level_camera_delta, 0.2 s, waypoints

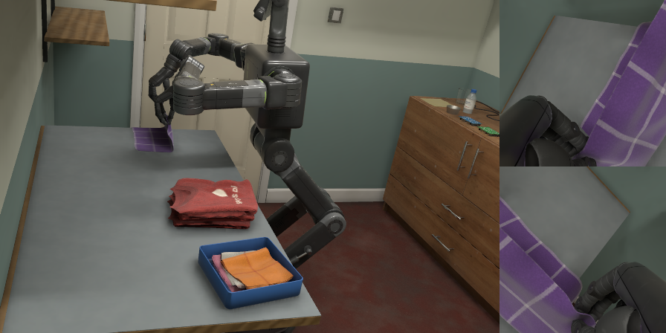R -278 667 2086, 15 99 7, -89 16 -43, 0, tips 16 46 121, 22 57 125, 4 55 123, -13 52 122, -27 54 109. L -221 668 1859, 14 98 -16, 98 -16 -11, 0, tips 15 -42 125, 23 -51 126, 4 -49 127, -13 -47 122, -28 -49 110. Base. Camera 784, 5 40 92, 99 -13 0

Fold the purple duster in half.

R485506496501500497500t501509496i498490497m500498499r500500500l500500500 L485507496501499497500t503478491i497513494m501508496r500500500l500500500 B500500500
